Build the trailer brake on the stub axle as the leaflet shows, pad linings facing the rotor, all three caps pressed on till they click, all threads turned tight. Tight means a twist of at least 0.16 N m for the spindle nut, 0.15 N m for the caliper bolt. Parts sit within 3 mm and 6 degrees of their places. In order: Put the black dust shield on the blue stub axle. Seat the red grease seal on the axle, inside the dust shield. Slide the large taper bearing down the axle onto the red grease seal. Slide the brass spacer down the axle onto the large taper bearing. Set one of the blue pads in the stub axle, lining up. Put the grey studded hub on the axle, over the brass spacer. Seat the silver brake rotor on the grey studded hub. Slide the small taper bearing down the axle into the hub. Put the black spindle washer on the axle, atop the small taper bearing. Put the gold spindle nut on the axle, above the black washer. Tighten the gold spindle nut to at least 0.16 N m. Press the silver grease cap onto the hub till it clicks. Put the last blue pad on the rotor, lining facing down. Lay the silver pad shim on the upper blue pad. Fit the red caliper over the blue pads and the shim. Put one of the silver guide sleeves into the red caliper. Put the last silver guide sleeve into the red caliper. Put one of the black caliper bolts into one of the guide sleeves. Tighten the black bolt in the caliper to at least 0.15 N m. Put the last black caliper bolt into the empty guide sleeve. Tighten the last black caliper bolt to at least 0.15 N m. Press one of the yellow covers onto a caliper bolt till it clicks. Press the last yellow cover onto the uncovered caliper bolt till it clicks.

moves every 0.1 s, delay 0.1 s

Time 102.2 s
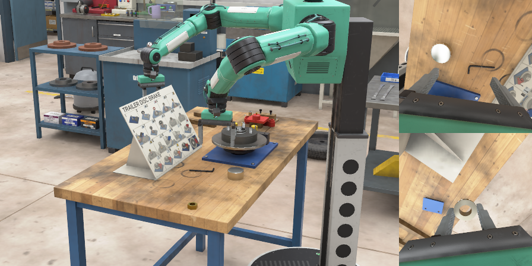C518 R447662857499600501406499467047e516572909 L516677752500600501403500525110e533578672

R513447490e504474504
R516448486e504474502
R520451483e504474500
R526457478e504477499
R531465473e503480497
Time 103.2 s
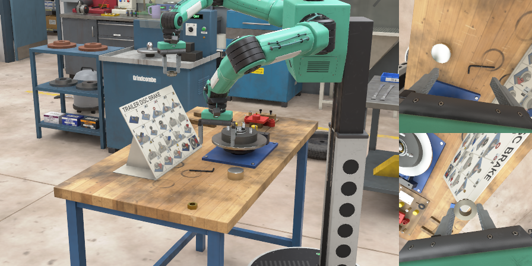C518 R472625833499600501406499467047e520547910 L516677752500600501403500525110e533577672

R548513474e495500488
R548516477e494502487
R548519480e493505486
R548522482e492508484
R548524485e492509484
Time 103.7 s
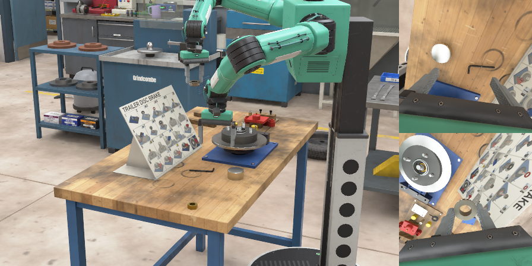C518 R496633819499600501406499467047e517547903 L516677752500600501403500525110e533577672

R547526488e492510483
R547528490e491514482
R547529491e491516480
R546530492e491518476
R545531492
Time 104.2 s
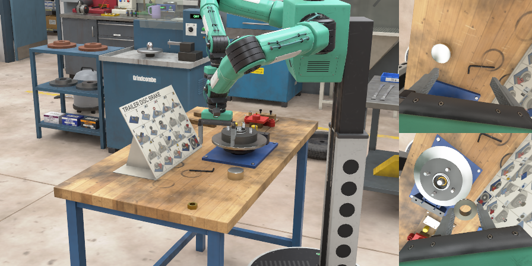C518 R520647811499600501406499467047e513552894 L516677752500600501403500525110e533577673

R542532492
R535532494
R526531496
R513525498500501500500
R505519500
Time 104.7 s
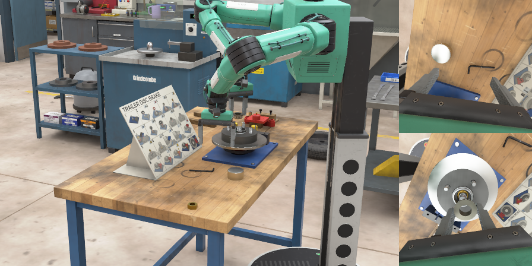C518 R539665807499600500406499466047e508565881 L516677752500600501403500525110e533577672

R501509501
hold
hold
hold
hold
hold
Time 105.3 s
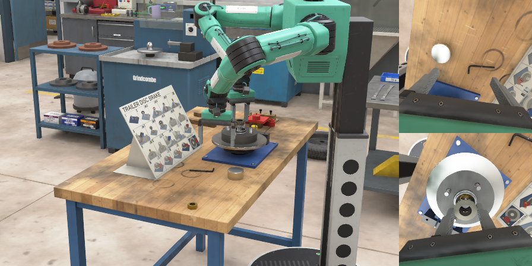C518 R540670807499600501405499467047e508570879 L516677752500600501403500525110e533577672

R500500502
hold
hold
hold
R502504501
R502510500e499506498
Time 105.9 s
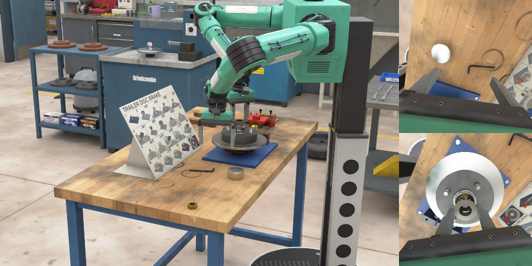C518 R540670807499600501405499467047e508570880 L516677752500600501403500525110e533577672

R502512500500500499500e499508497
R501510501e500507500
R501509501e500507500
R501508501e500505498
Re500503499
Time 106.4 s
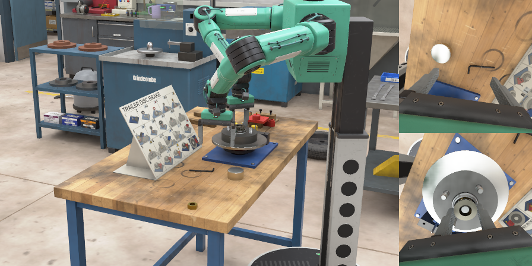C518 R540676807500600501406500467047e508574879 L516677752500600501403500525110e533577673

hold
hold
R501499501500500500510
R501500501500500500509
hold
hold
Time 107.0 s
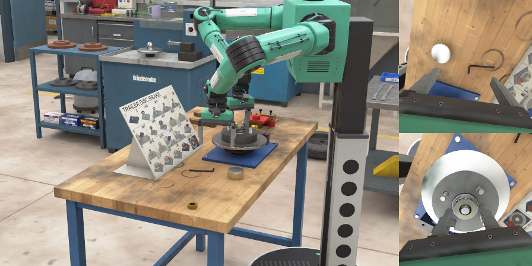C518 R540677807500600501405500467056e508574878 L516677752500600501403500525110e533577673

R501496501
R502490500499500501500
R502489500499500501466
R501494501
hold
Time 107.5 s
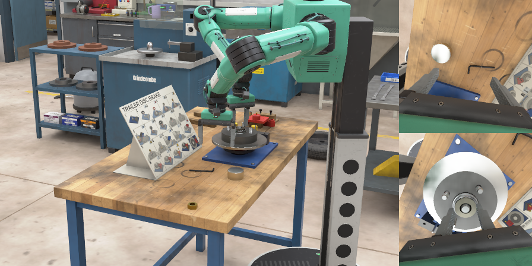C518 R540674806499600500406499467035e508573879 L516677752500600501403500525110e533577673

hold
R501503501
R501508501
R502512501
R502513501
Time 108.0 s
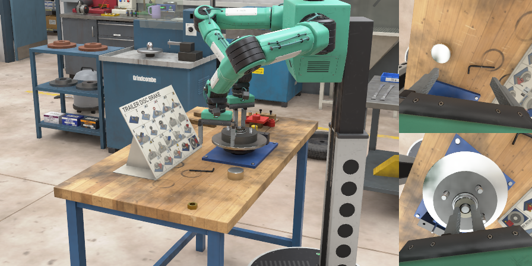C518 R540676806499600500405499467022e508574878 L516677752500600501403500525110e533577673

R501511501
hold
hold
R501494501
R501484502500501500500
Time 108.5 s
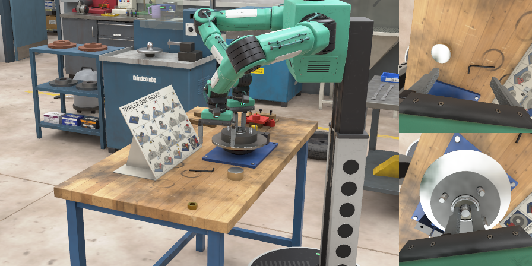C518 R540679806499600500406499467022e508576878 L516677752500600501403500525110e533577673

R503477507500505500500
R506478517500510500500e502483520
R510487533500519500500
R513498547500526500538
R514507555500529500500
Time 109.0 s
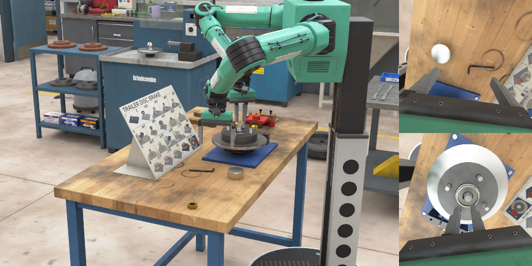C518 R542671813499600500402499482022e509570886 L516677752500600501403500525110e533577673

R514510556500530500500
R510512555500530500500e532527571
R505512555500530500500e546532582
R498513555500529500500e554525578
R492512555501529500500e555512566
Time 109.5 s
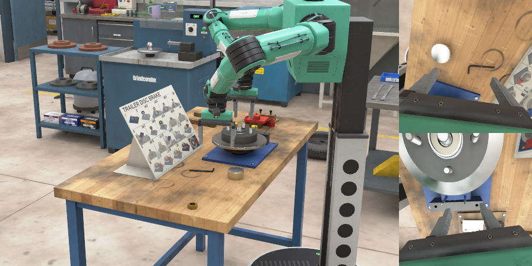C518 R547676842500600500406500535060e524582922 L516677752500600501403500525110e533577672

R484513553501530500500e559509560
R479513551500530500500
R477515550500530500500
R477516547501529500500
R480521538501526500500
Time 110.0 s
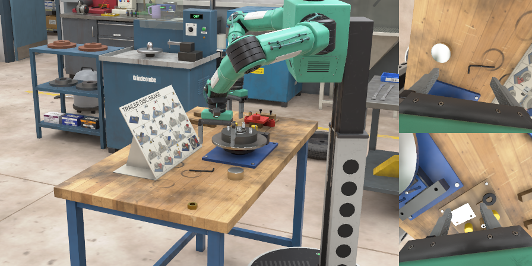C518 R539683870500600500438500579060e554586951 L516677752500600501403500525110e533577672

R485525528500522501500
R492524515500514501500
R498518504
R501510499
R502503499500500500500
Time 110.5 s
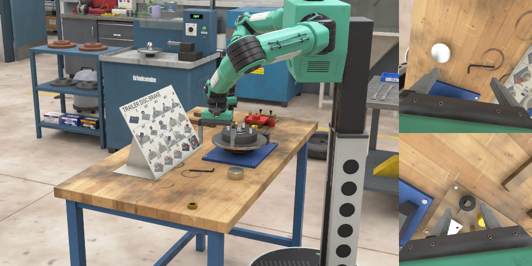C518 R533695883500600500467500594060e561589955 L516677752500600501403500525110e533577673

hold
hold
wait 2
R500499499
R500499498
hold
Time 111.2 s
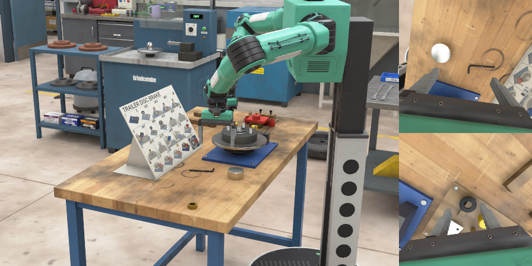C518 R533696883500600500467500594060e561589954 L516677752500600501403500525110e533577673

hold
hold
R502506503e497500498
R503513507501500501500
R502516505
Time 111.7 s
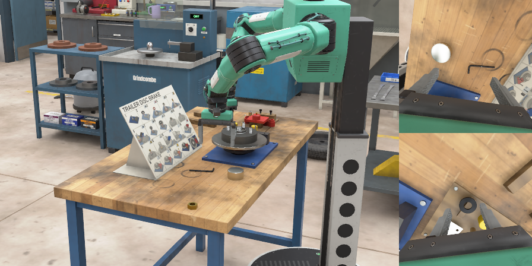C518 R533697883500600500467500594060e560589954 L516677752500600501403500525110e533577673

R502514502
R501508500
hold
hold
R501499500500500500460
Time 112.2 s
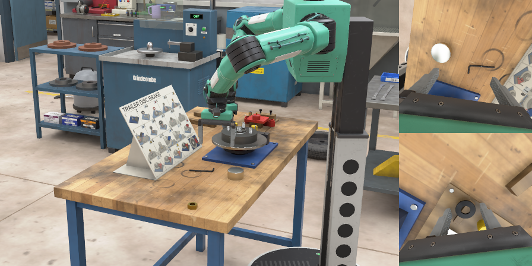C518 R533702884499600501467499594060e559592953 L516677752500600501403500525110e533577673

R501499500500500500460
R501499500500500500460
R501499499500500500460
hold
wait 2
R502490498
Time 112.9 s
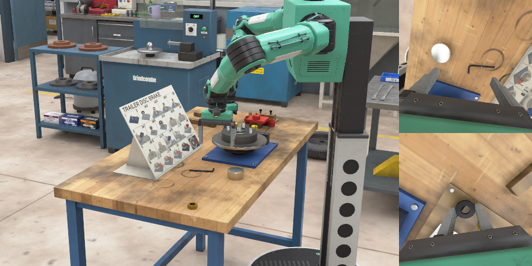C518 R533702884500600501467499594041e559592953 L516677752500600501403500525110e533577673

R502480494
R502473482
R504472469e482496491
R505473458e471499483
R506474454e467503477
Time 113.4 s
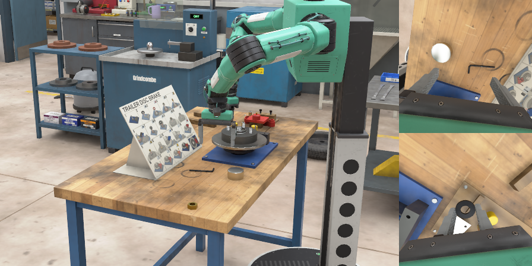C518 R534691875499600501467499594041e557590952 L516677752500600501403500525110e533577673

R506476452e466507473
R506478451e464507469
R507480452e464507465
R507480451e464507462
R506480451e465506458
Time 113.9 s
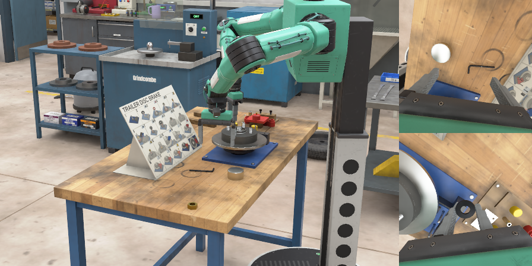C518 R536680850499600501467499594041e539593938 L516677752500600501403500525110e533577673

R506480450e466505455
R506481451e469504453
R507481451e472504451
R506483451e476505450
R506487451e479505449
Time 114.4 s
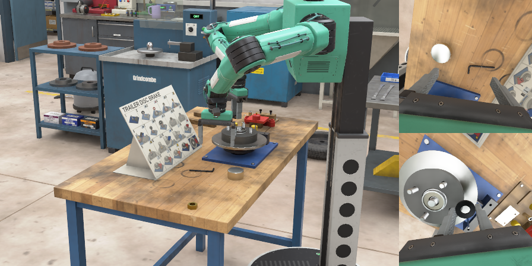C518 R539670824499600501467499594041e521595914 L516677752500600501403500525110e533577673

R506495458e485507455
R505504467e491509466
R503511482499501500500e498511481
R502514495e501508494
R501509502e502505501
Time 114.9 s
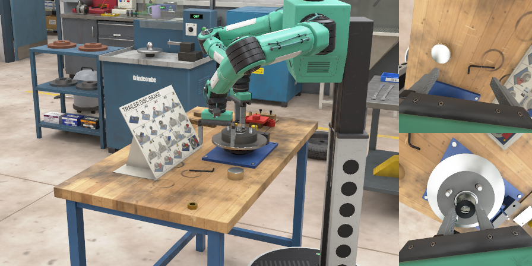C518 R540671806500600501467499595041e514600893 L516677752500600501403500525110e533577673

hold
R501500501
hold
hold
hold
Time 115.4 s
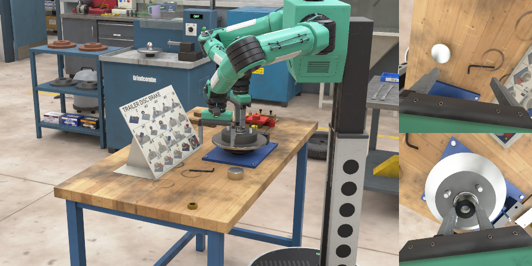C518 R540673806500600500467499595041e515601893 L516677752500600501403500525110e533577672

R501499502
hold
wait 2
R502503501
R502506502501500500500
R502507501
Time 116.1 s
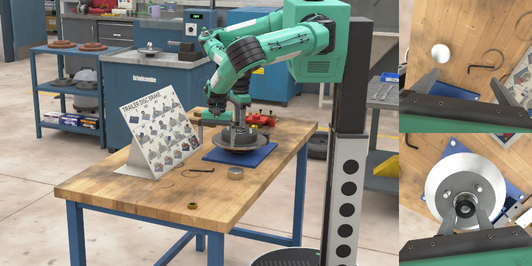C518 R540673807500600500467499595041e515601893 L516677752500600501403500525110e533577672

R501507501
R501508501
R501508501
hold
R501501501
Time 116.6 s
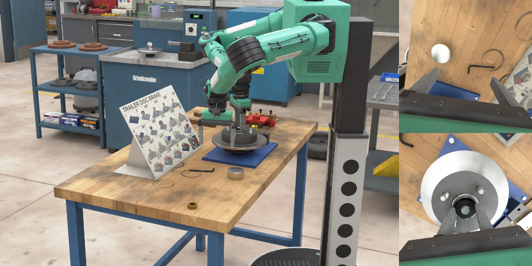C518 R540678807500600501467499595041e515604893 L516677752500600501403500525110e533577672

hold
hold
R501500501500500500510
hold
hold
hold
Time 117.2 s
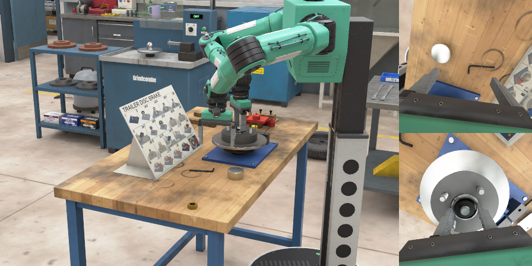C518 R540678807500600501467499595051e516604893 L516677752500600501403500525110e533577672

R501495501 L500500495500500500460
R501486501 L497502486500500500460
R497478505500497501500 L493503473500499500460
R490476514500493501500 L489505461500499500465
R480478524500489500500 L487506453500499500500
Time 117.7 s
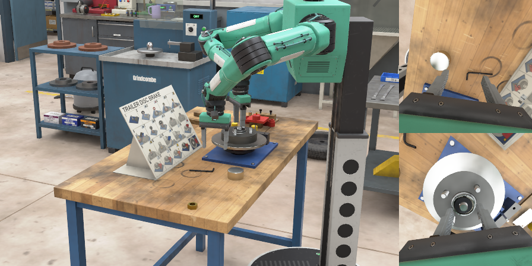C518 R539672808499600501464498593051e515601894 L513678744500600501403500525068e537577669

R472482534500486500500e507470540 L486506450e531503475
R467487540500484500540e511470544 L486506450500499500500e531504479
R465490542500484500540e515473544 L486507449500498501500e527502483
R465494541500484500539e517478541 L486506449
R465497541500484500500 L486506448499499500500
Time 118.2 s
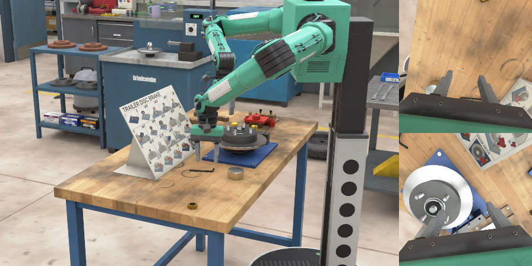C518 R523664827499600501441499581098e519587913 L505682717499600501403499523054e553577657

R465501541500484500500 L486507449499499500500
R464506541500484501500 L486508450
R465511541500484501500 L486510450500498501500e507502497
R466514540500484500500 L486511450e502500499
R467518538500484500500 L487514455e496503502
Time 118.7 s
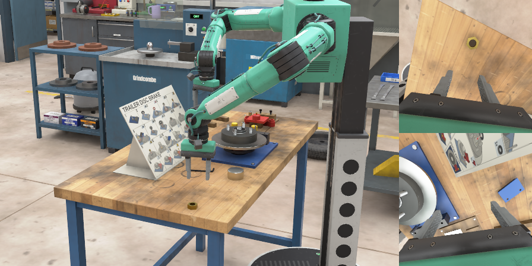C518 R505667848499600500421499561104e530581931 L497687690499600501402499520054e562578652

R468522538500483501500 L489519464499499500500e493509504
R469524537500483501500 L493520477e492511505
R470527536500484500500 L498519490e489509506
R471528535500484500500 L501513498
R472530534500484501500 L501506501
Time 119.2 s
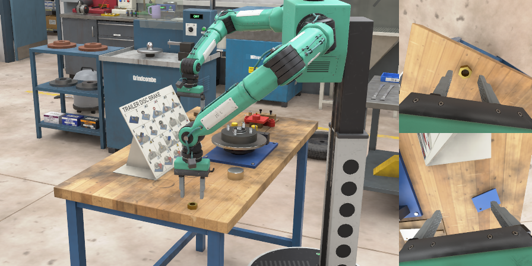C518 R488680868500600500406500535104e535583936 L492697676500600501402500520054e559581653

R475531530500485501500
R481532522500486501500e496515492
R488529514500490501500e495513491
R496523506500495501500e496512492
R500514502e497509494
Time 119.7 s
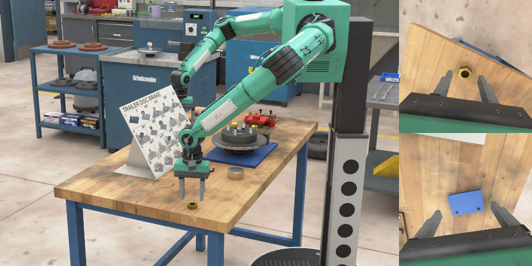C518 R477696880499600499401499512104e535590934 L492698676500600500402500519054e558582654

R502506500e497503496
R501500500e497500497
Re498500498
hold
hold
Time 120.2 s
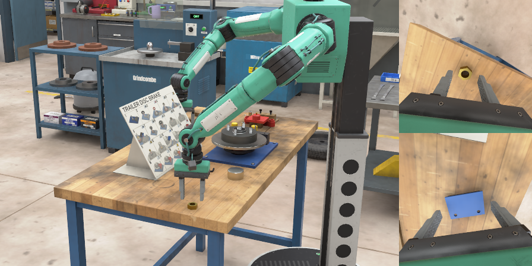C518 R477699880499600500401499512104e534592933 L492698676500600500402500519054e558582654

L501503503501507500500
L501508504501512501500
L502514503500509501500
L502515502500504500500
L501511502
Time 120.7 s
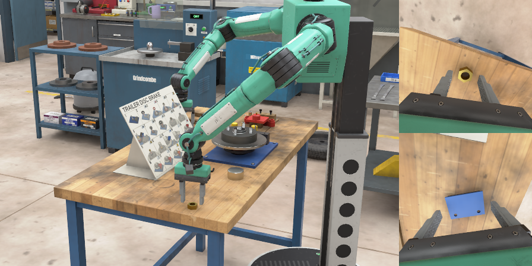C518 R477699880499600500401499512104e534592933 L492703677499600501405499531054e557584655

hold
hold
L502498500500500500460
L502498500500500500460
L501499500500500500460
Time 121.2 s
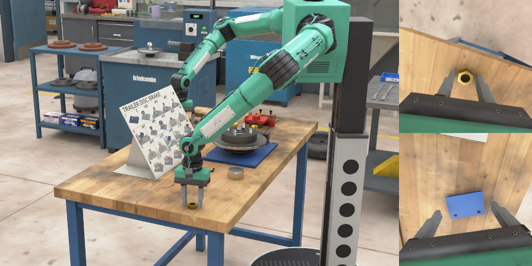C518 R478699880499600500401499512104e534592933 L492705677500600501405499531033e556585656

L501499501500500500490
L501499501499500500490
L501499501499500500490
hold
hold
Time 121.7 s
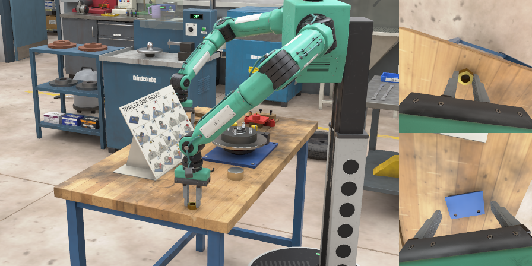C518 R477699880499600500401499512104e534592933 L492705677500600501405499531029e556585656

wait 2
L502489503500498501500
L504479508500496501500
L509474522500491500500
L514474536500487500500e504488497
L517476546500485500500e500489499
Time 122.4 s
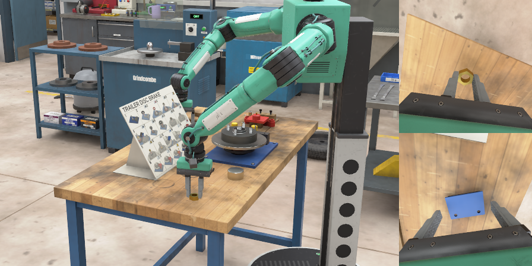C518 R478699880499600500401499512104e534592933 L495697684499600501403499522029e559582654

L519480550500484500500e497494501
L520483553500483499500e493498503
L520484552500483500500e490500505
L520485552500484500500e486500507
L520485552500484500500e482502510
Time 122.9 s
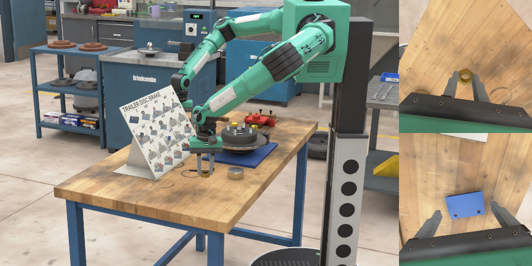C518 R477699880499600500401499512104e534592933 L505687710498600500400498493029e558579654

L520486553500483500500e479504512
L521486553501483500500e477503514
L520486553501484500500
L520486553500484500500
L520486552500483500500
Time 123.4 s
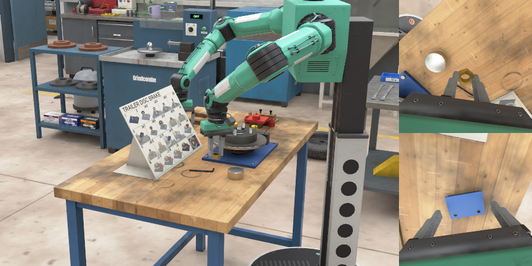C518 R477699880499600500401499512104e534591933 L515680737498600500407499464029e548580660

L521485553500483500500
L521485552500483500500e466510532
L520486552500484500500e465509535
L520486552501484500500e467512539
L521486553501484500500e468514542
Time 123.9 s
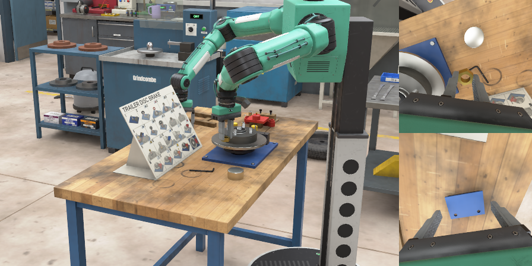C518 R477699880499600500401499512104e534591933 L526673764498600499421498438029e531586675

L521486552500483500500e469515546
L521486552500483500500e471515551
L521487553500483500500e474516553
L521490552501484500500e478515555
L519496548501485500500
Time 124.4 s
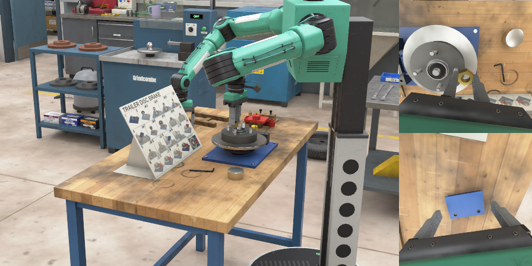C518 R477699880499600499401499512104e534591933 L537666791499600499443499418029e516594701

L517502540500487500500
L511510524500492500500
L505515508
L501511499501499501500
hold
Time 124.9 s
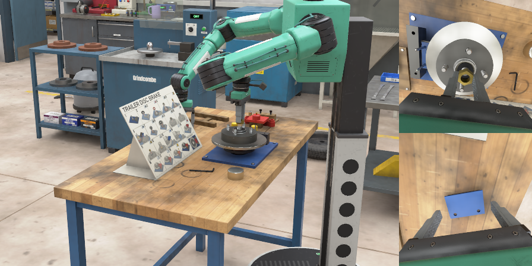C518 R477699880499600499401499512104e534591933 L542670805499600499457498410029e512602720

L501500499
hold
hold
hold
L501499498
L501499497
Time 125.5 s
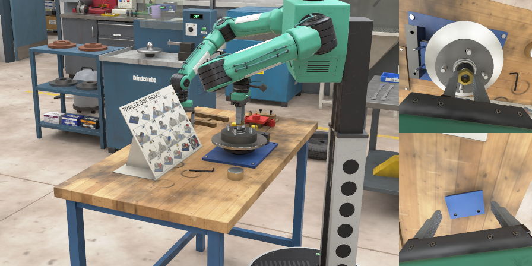C518 R477699880499600499401499512104e534591933 L542671805498600499457499410029e512603720

hold
hold
hold
L500503500501500499500
L500507502
L501510501
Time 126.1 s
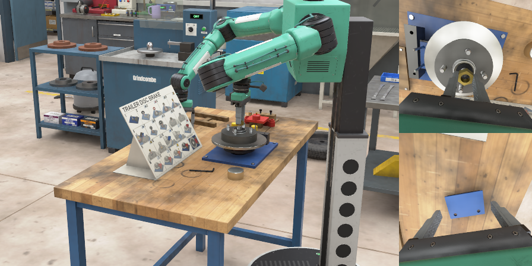C518 R477699880499600499401499512104e534591933 L542671805499600500457499410029e512603719

L501510500
L501506499
hold
hold
L501502499501522500500e496489502
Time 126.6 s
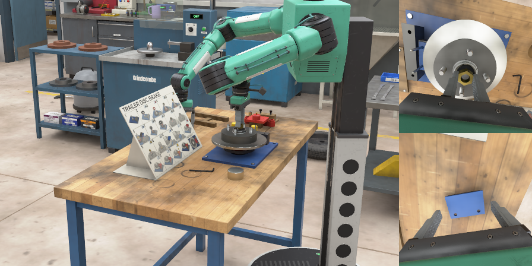C518 R478699880499600499401499512104e534591933 L542674805499600500457500410029e513605719

L501502499501545500500
L501502499500555500500
L501501499500556499500e492477509
L501501499500556499500
L501501499500557499500e492473512
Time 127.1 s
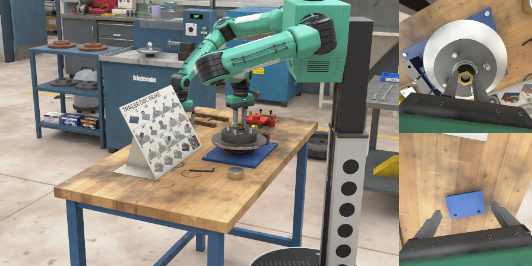C518 R478699880499600499401499512104e534591933 L542674805500600501409500459029e509596722

L501501499500557499500
L501501499500556499500
L501501500500556500500e495477514
L501501499500557500500
L501501500500557499500
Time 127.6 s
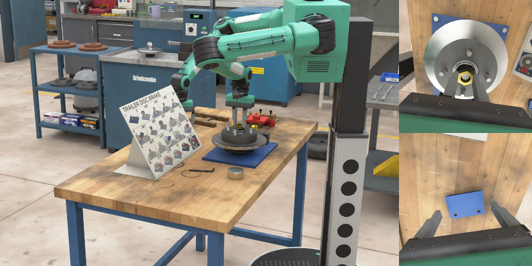C518 R478699880499600499401499512104e534591933 L542675805500600501417500555029e506583729

L501500500500556500500
L501500500500556500500e497476515
L500500500499556500500
L500500500499557500500
L500500500499557500500
